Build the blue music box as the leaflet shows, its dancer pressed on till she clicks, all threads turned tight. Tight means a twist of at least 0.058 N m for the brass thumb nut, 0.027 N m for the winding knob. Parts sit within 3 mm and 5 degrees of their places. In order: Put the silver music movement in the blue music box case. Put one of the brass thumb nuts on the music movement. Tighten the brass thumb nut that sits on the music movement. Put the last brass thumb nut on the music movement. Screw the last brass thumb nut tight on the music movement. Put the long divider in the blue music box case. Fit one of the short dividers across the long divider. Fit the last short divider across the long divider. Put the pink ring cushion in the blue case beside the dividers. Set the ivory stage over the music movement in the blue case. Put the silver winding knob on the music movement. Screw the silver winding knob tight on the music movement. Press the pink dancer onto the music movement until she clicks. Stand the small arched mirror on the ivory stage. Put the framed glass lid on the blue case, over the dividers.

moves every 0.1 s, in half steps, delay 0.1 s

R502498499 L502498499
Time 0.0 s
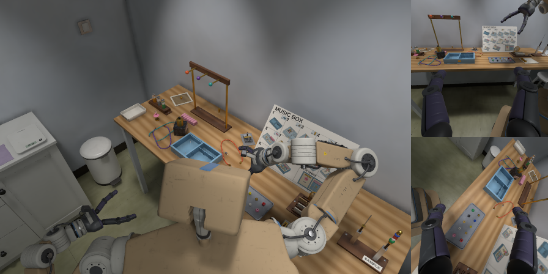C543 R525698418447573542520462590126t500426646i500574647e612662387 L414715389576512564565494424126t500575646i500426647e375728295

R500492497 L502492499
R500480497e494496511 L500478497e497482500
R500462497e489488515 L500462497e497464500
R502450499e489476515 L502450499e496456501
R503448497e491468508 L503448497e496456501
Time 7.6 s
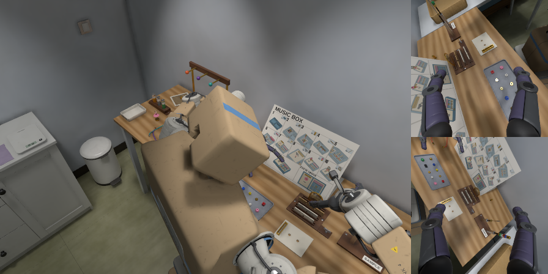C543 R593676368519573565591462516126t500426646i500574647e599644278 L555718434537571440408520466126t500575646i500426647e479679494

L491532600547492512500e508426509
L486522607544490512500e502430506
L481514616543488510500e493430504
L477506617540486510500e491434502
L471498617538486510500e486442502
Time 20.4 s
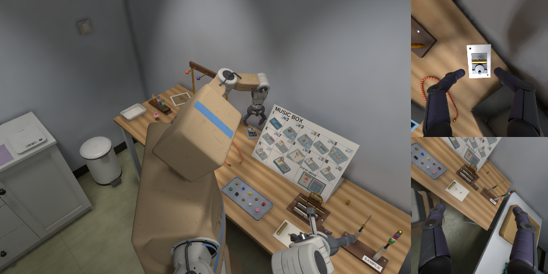C543 R572676334544573552590462477126t500426646i500574647e539644250 L559746536499599516600500507055t500536646i500464647e514657504

hold
L496508498498502501500
L496522501
L497532503
L497536503
L498536504
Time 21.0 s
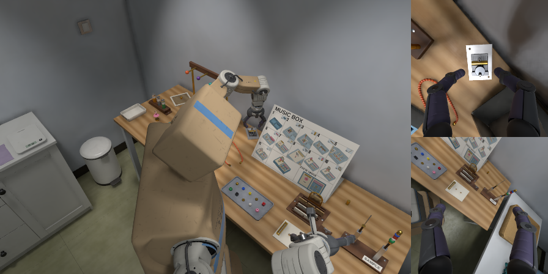C543 R572676334544573552590462477126t500426646i500574647e539644250 L559751536499599515600501506055t500536646i500464647e516659503

L498534504
L497528503
L497518500
L497508500
hold
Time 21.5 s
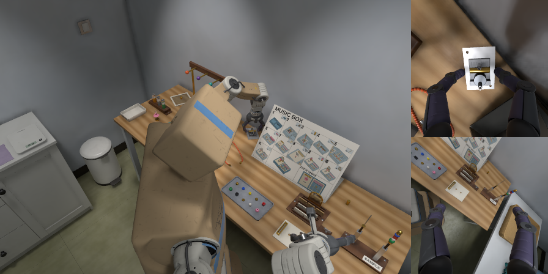C543 R572676334544573552590462477126t500426646i500574647e539644250 L559760538499599515600500506055t500536646i500464647e519665501

hold
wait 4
Lt500495500i500505500
hold
Lt500495500i500505500
Lt500494500i500505500
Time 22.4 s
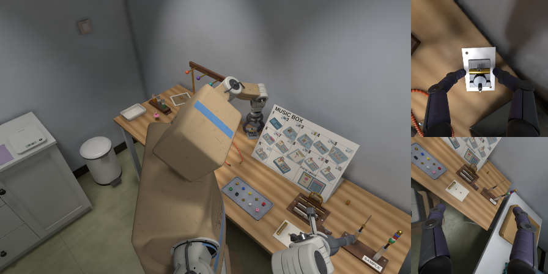C543 R572676334544573552590462477126t500426646i500574647e539644250 L559761538499599515600500506049t500533646i500467647e519665501

Lt500494500i500505500
Lt500494500i500505500
Lt500499500i500505500
Lt500494498i500509498
Lt500481493i500526490
Lt500470487i500540480
L497490497t500468485i500544476
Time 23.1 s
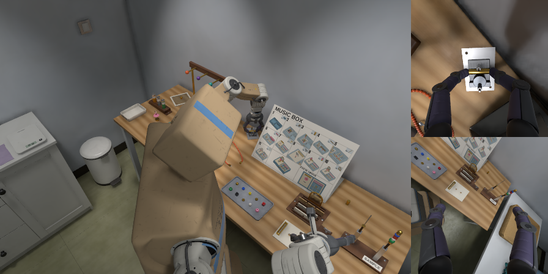C543 R572676334544573552590462477126t500426646i500574647e539644250 L559761538499599515600500506035t500525646i500474646e519665501

L496478495t500468485i500544476
L480470486500504500500
L453468467500508500500
L433466444498514501500
L425456422497520503500
